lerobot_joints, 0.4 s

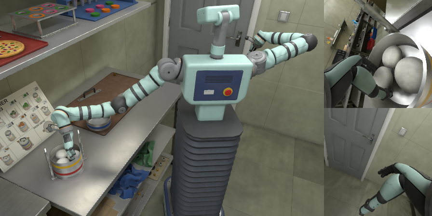R joints 103 103 -105 123 -133 63 -98, 457 -383 1169, 22 27 -94, 77 -63 0, 81, tips 13 -10 103, 18 89 104, 3 90 105. L joints -10 49 114 48 0 -129 120, -223 708 943, 5 -20 -98, 97 25 0, 37, tips 13 -4 105, 13 -70 105, 6 -38 53. Torso joints 360. Base. Camera -1177 403 1884, 81 -10 -57, -9 -99 4
{"right_j1.pos": 102.8, "right_j2.pos": 102.7, "right_j3.pos": -105.1, "right_j4.pos": 122.7, "right_j5.pos": -133.4, "right_j6.pos": 63.0, "right_j7.pos": -98.1, "right_grip.pos": 100, "right_thumb_x.pos": 12.6, "right_thumb_y.pos": -10.3, "right_thumb_z.pos": 103.3, "right_index_x.pos": 17.8, "right_index_y.pos": 89.0, "right_index_z.pos": 104.3, "right_middle_x.pos": 3.4, "right_middle_y.pos": 89.6, "right_middle_z.pos": 105.3, "left_j1.pos": -10.1, "left_j2.pos": 48.9, "left_j3.pos": 113.6, "left_j4.pos": 47.9, "left_j5.pos": 0.3, "left_j6.pos": -128.6, "left_j7.pos": 119.9, "left_grip.pos": 46, "left_thumb_x.pos": 13.4, "left_thumb_y.pos": -4.3, "left_thumb_z.pos": 104.6, "left_index_x.pos": 12.6, "left_index_y.pos": -70.2, "left_index_z.pos": 105.4, "left_middle_x.pos": 5.7, "left_middle_y.pos": -38.0, "left_middle_z.pos": 52.5, "t1.pos": 360.2, "forward.pos": 0.0, "left.pos": 0.0, "turn_left.pos": 0.0}

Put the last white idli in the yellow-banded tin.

{"right_j1.pos": 102.9, "right_j2.pos": 102.7, "right_j3.pos": -105.1, "right_j4.pos": 122.7, "right_j5.pos": -133.4, "right_j6.pos": 63.0, "right_j7.pos": -98.0, "right_grip.pos": 100, "right_thumb_x.pos": 12.6, "right_thumb_y.pos": -10.3, "right_thumb_z.pos": 103.3, "right_index_x.pos": 17.8, "right_index_y.pos": 89.0, "right_index_z.pos": 104.3, "right_middle_x.pos": 3.4, "right_middle_y.pos": 89.6, "right_middle_z.pos": 105.3, "left_j1.pos": -10.6, "left_j2.pos": 48.4, "left_j3.pos": 113.1, "left_j4.pos": 46.2, "left_j5.pos": 0.3, "left_j6.pos": -126.3, "left_j7.pos": 120.1, "left_grip.pos": 29, "left_thumb_x.pos": 14.4, "left_thumb_y.pos": -4.3, "left_thumb_z.pos": 104.6, "left_index_x.pos": 12.6, "left_index_y.pos": -70.2, "left_index_z.pos": 106.4, "left_middle_x.pos": 5.7, "left_middle_y.pos": -38.0, "left_middle_z.pos": 52.4, "t1.pos": 360.2, "forward.pos": 0.1, "left.pos": -0.1, "turn_left.pos": 0.0}
